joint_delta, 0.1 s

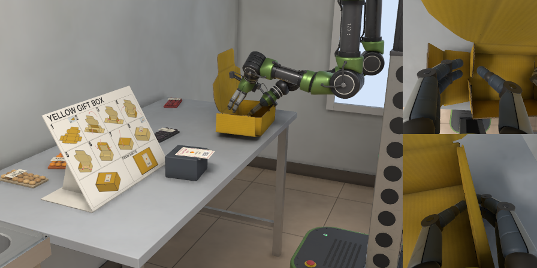R joints -10 -12 91 47 -40 57, 533 -117 25, 72 -8 -69, -4 -100 7, 5, tips 0 -12 142, 12 9 145, -12 10 145. L joints -1 -9 111 42 -75 82, 508 140 120, 47 -1 -88, 4 -100 4, 25, tips 0 22 145, 12 -20 146, -12 -20 146. Torso joints 695. Base. Camera -236 1911 632, 43 -85 -31, -89 -45 0

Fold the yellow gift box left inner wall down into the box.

R503499495518504480495t500505498i500493498m500494497 L653525498644374501501t500500500i500500500m500499500 B500500500
